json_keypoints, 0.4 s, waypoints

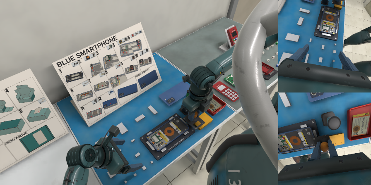R 308 -270 862, -1 0 -100, -25 -97 1, 23. L 403 9 867, -16 -62 -77, -97 26 0, 100. Base. Camera 151 191 1525, 46 -48 -75, -77 -64 -7
{"right": {"points": [309.3, -269.2, 981.9, 313.2, -248.8, 861.8, 302.5, -290.3, 862.0]}, "left": {"points": [422.4, 83.7, 958.5, 344.7, 24.4, 866.6, 460.5, -6.4, 866.7]}, "base": [0.0, 0.0, 0.000]}

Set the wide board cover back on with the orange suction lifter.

{"right": {"points": [355.2, -173.3, 980.7, 357.9, -164.1, 860.7, 353.0, -183.7, 860.8]}, "left": {"points": [423.1, 84.4, 958.1, 345.3, 23.9, 867.1, 461.4, -6.1, 866.8]}, "base": [-0.5, -0.3, 0.000]}
